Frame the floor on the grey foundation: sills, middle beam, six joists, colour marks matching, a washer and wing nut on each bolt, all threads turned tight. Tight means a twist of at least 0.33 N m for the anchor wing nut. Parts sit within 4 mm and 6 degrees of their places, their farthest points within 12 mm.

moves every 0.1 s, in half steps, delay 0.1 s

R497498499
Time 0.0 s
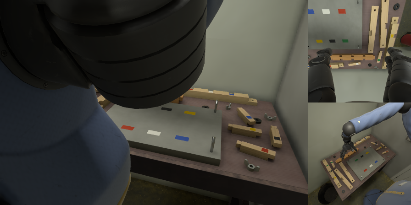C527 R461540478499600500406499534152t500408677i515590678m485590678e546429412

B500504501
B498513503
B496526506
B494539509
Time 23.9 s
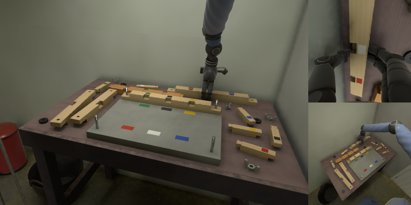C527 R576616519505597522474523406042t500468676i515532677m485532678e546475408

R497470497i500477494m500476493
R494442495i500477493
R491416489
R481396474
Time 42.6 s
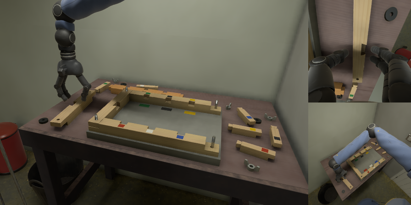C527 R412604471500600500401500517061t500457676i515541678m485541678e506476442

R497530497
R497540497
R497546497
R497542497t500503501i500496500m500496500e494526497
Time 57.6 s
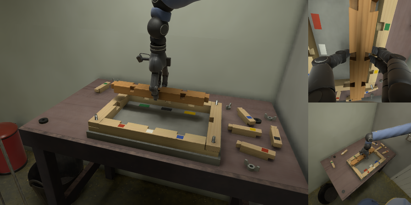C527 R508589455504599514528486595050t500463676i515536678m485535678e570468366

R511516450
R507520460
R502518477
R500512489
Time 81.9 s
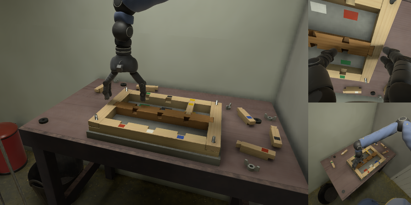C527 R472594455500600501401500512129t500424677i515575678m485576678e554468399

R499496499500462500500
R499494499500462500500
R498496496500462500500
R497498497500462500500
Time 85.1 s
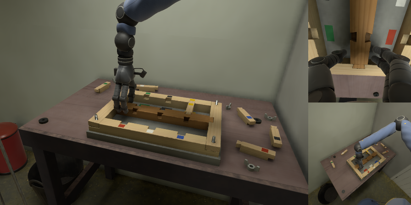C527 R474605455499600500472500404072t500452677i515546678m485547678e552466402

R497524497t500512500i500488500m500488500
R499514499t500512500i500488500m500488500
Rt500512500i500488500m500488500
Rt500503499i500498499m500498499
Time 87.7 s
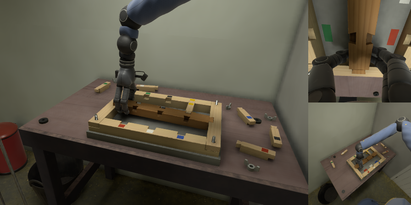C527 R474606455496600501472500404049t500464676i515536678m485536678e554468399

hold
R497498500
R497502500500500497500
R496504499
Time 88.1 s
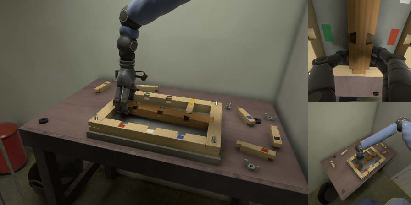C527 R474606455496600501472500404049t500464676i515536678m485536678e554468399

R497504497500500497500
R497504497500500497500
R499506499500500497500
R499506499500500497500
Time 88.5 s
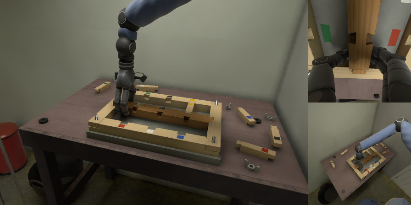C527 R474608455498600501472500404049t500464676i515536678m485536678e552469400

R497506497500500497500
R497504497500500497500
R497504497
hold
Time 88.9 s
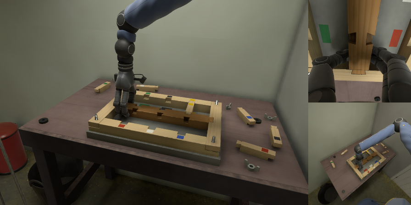C527 R474610455500600500472500404049t500464676i515536678m485536678e551470402

hold
R497500497t500515496i500487497m500488497
R497498497t500501500i500499500m500499500
R497496497t500499500i500501500m500501500
hold
R499486499t500499500i500501500m500501500
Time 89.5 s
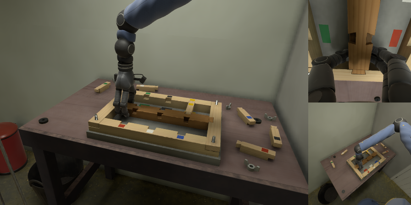C527 R474610455500600500472500404053t500462676i515537678m485537678e551470402

R499472499t500498500i500503500m500503500
R507452495500494500500t500488500i500513500m500513500e512466487
R521440492500486500500t500477500i500520500m500520500
R539444487500476500500t500474500i500525500m500525500
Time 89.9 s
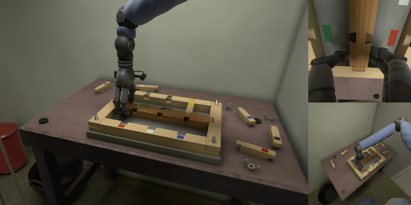C527 R474605455500600500473500404061t500458676i515541678m485541678e552467401

R554464479500466500500t500475500i500526500m500526500
R564478478499460499500t500484500i500519500m500519500
R566484479499460499500t500489500
R563488482500460500500t500495500
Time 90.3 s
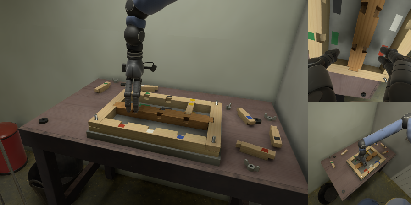C527 R485597451500600500495500400121t500428677i515571679m485571679e559460391

R562492481500462500500e529484445
R563494479500462500500e526482448
R564494478500460500500
R563496479500460500500
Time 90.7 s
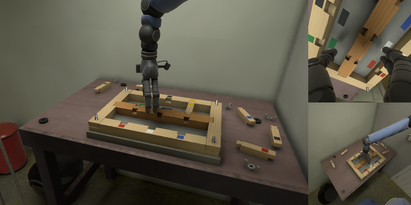C527 R499595447499600500524500403129t500423677i515575679m485575679e565457380

R563496479501462499500
R564498478500462497500
R564496478499460499500
R563496479500460500500
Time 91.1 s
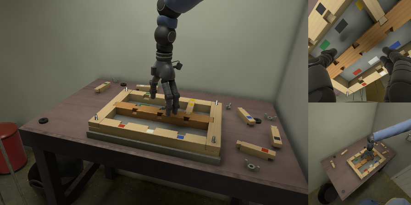C527 R513595443500600501550501413129t500423677i515575679m485575679e569455368

R563496479500460500500e520512440
R563498479500460500500
R564500478500462500500
R563500479501462499500
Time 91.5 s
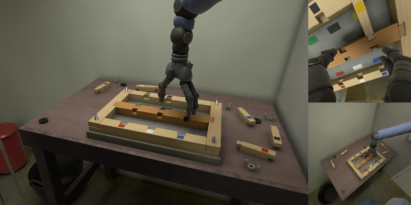C527 R526595439499600500573501432129t500423677i515575679m485575679e573456357

R563500479501462499500
R559502481500462500500
R556504481499466499500
R545504484500472497500
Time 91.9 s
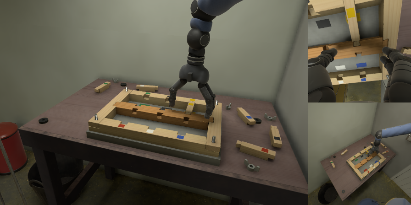C527 R540596435499600500589501454129t500423677i515575679m485575679e575456347

R533504487501478499500
R522506491500484500500
R511506494500492500500
R503504497
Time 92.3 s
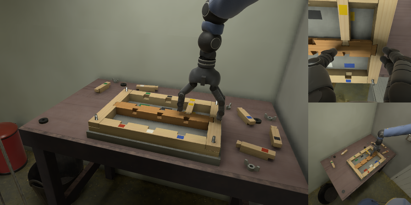C527 R548598432499600500596501470129t500423677i515575679m485575679e576457343

hold
R497496500
hold
hold
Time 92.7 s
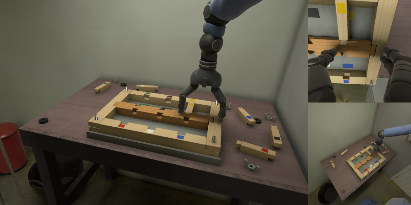C527 R549599432500600500596500471129t500423677i515575679m485575679e576457343

hold
R499504499500498500500
R499510499
R497512497e499502507
R496510499e499500504
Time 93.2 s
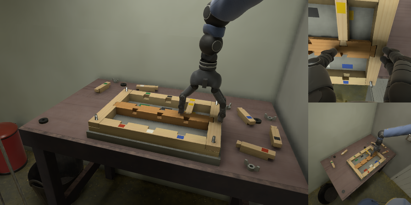C527 R549600432500600500596501472129t500423677i515575679m485575679e576457343

R497512497500500503500e499506504
R500516497502500504500e500510500
R501520496502500507500i500499500m500499500
R501524496502500510500
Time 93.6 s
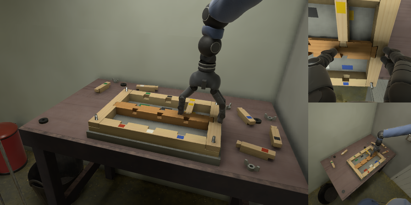C527 R549601433500600500596500472131t500423677i515576678m485576678e575457345

R501528496503500511500
R501530496503500511500i500498501
R501532496m500498501
hold
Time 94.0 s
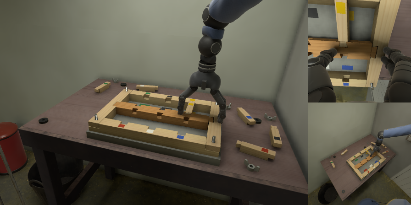C527 R549601433500600501596500472132t500423676i515577677m485577677e575457345

Ri500497502m500497502
hold
R500530494
R500522494502500510500i500497502m500497502
R500512494500500506500t500502501
R498504496500500503500i500497502m500497502
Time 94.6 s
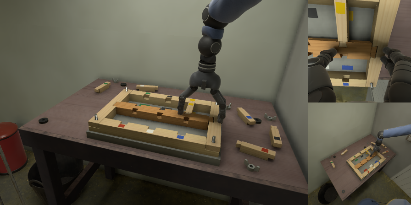C527 R549601433501600500596500471131t500422676i515576678m485576678e575457345

R498496496500500503500
R496486496t500504501
R497478494
R504472490501510501500t500501500i500501499m500501499
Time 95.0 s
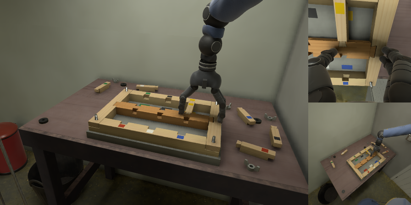C527 R549600432500600500596500471127t500424677i515573679m485573679e576457344

R512474484500520500500t500499500i500502499m500502499
R522482479500530500500
R529490478500536500500
R532494478500538500500
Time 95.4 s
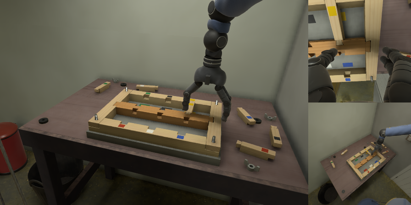C527 R553596429500600500590500456128t500424677i515575679m485575679e576456339

R530494476500538500500t500505499i500497499m500497499e505498472
R529494475500538500500t500512500i500489500m500489500
R529494475500538500500t500512500i500489500m500489500
R530494476499538499500t500508500i500488500m500488500
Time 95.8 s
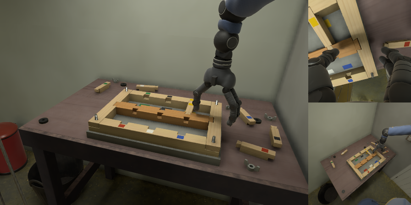C527 R560595425499600500575501433115t500431677i515568678m485568678e577456332

R530496476499538499500t500504500i500489500m500489500
R530498476500538500500t500503500i500489500m500488500
R530498473501538499500t500505500i500488500m500488500
R530496476501538499500t500508500i500488500m500488500
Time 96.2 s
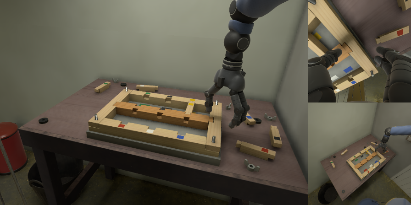C527 R567595420499600500553501415095t500438677i515555678m485555678e577457325

R530496476499538499500t500509500i500488500m500488500
R530498476499538499500t500509500i500488500m500488500
R529498478500538500500t500509500i500488500m500488500
R530498476500536500500t500511500i500490500m500495500
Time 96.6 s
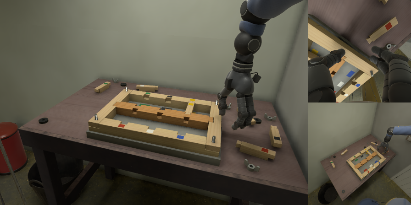C527 R574595415500600500528500404070t500448677i515541678m485541678e577458320

R529500475500538500500t500512500i500495500m500495500
R529502475500538500500t500512500i500496500m500496500
R530502476501538499500t500503499i500497499m500496499
R530504476500538497500t500511497i500489498m500488498e501498490
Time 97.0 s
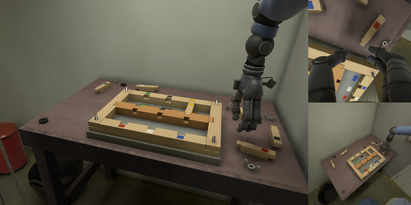C527 R580596410499600500501500400050t500461677i515533678m485534678e577459314

R530506476499538499500t500503500i500498500m500498500
R529508478500538500500t500512498i500493499m500493499
R529512475500536500500t500500501i500505501m500504501
R527518476500534500500
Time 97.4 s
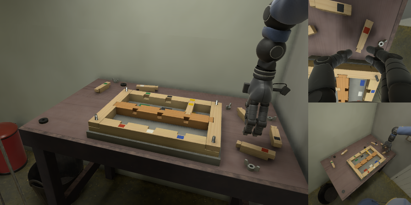C527 R587598406500600500473500404035t500470675i515527677m485528677e577459311

R526522478500532500500m500505501
R521528484501526499500
R514532485500520497500
R507526493
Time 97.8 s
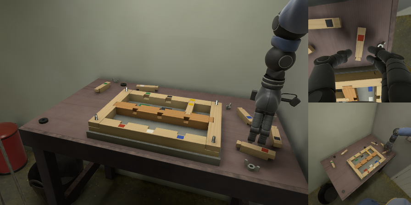C527 R593604402500600501454500411042t500467676i515532678m485532678e577460310

R501518496500504500500
hold
R496500499
hold
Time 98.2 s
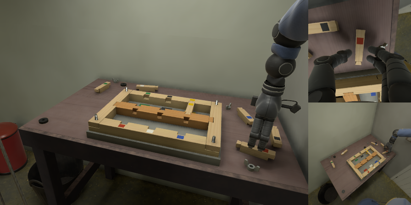C527 R594608401500600500451500413043t500467676i515532678m485532678e577461311

hold
R499508499
R499522499
R499534499
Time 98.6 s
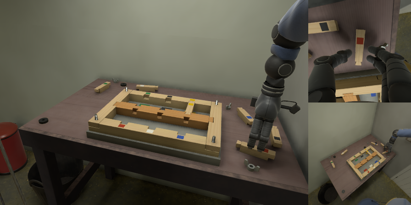C527 R593609401500600500451500413043t500467676i515532678m485532678e577461312

R497540500t500504500i500496500m500496500
R499534499t500511500i500488500m500488500
R497522497t500511500i500488500m500488500
Rt500511500i500488500m500488500
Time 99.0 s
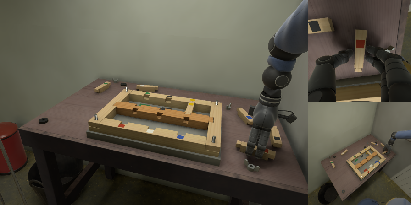C527 R594617401500600500451500413030t500473676i515526678m485526678e577463316

R496500499t500506498i500495498m500495498
Rt500516493i500488495m500488495
Rt500526487i500481491m500481491
Rt500527487i500479491m500479491
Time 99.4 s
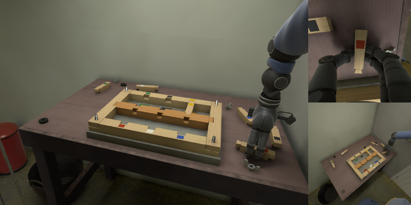C527 R593618401500600500451500413021t500477676i515521678m485521678e577464317

R499496499t500528487i500478491m500478491
hold
R500494497
hold
hold
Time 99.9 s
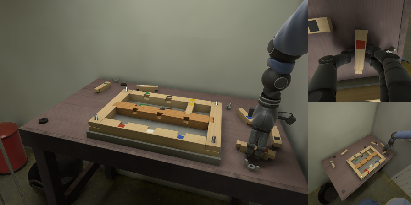C527 R594618401500600500451500413020t500478675i515521677m485521678e577464317

R497496500
hold
R497490500
R497480497
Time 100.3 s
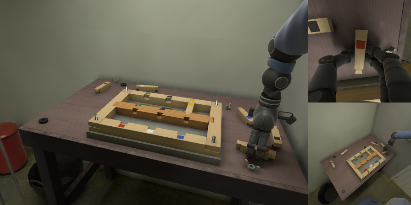C527 R594618401500600500451500413020t500478675i515521677m485521678e577464317

R496460499501502499500
R494436500
R485414502500504500500
R472400507499508501500
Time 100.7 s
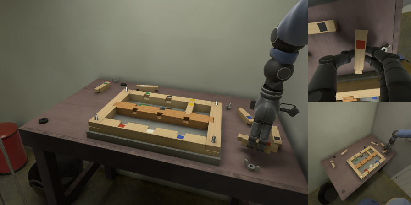C527 R593609401500600501450501413020t500478675i515521677m485521678e577462312

R450408513497516500500
R423430521499526499500
R402458526500532500500
R392482528499534501500e504496534
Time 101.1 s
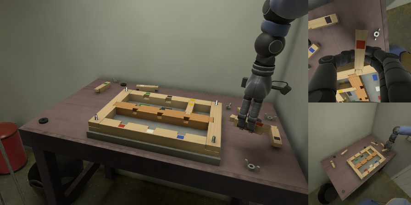C527 R581592405501600501438502421020t500478675i515521677m485521678e577460306

R389494528499536501500e505498548
R388496530499536501500e503498552
R389498528499536501500e503500552
R388498530500536503500e502498559
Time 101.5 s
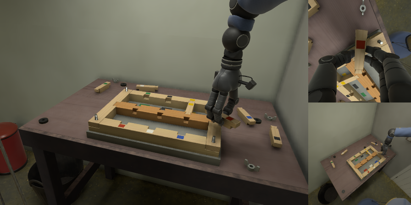C527 R559591411501600500420501440020t500478675i515521677m485521678e577459314

R388496530501538501500
R389496528500538500500
R389496528500536500500
R389498528499536501500
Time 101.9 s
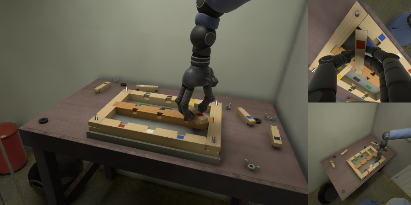C527 R536592417501600500407501463020t500478675i515521677m485521678e577459327

R391496530500536503500e490504581
R389498528501536501500
R392496528500536500500
R395498525500534500500
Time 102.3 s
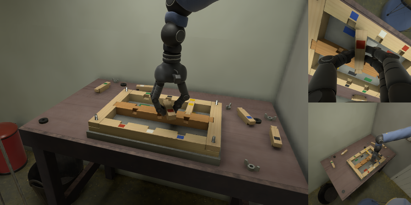C527 R514592424501600501401501488020t500478675i515521677m485521678e575460345

R402498527501532501500e478510583
R408502523501530501500e476506582
R417504522499528501500e475514575
R423506519499526501500e476516567
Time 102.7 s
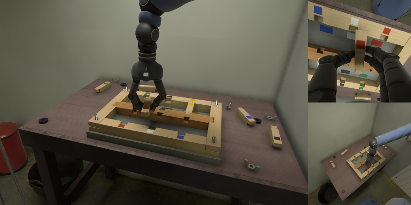C527 R494592429501600501401500511020t500478675i515521677m485521678e570462365

R433508517500522500500
R445516512500518500500
R458514510501512501500
R475516504501508501500
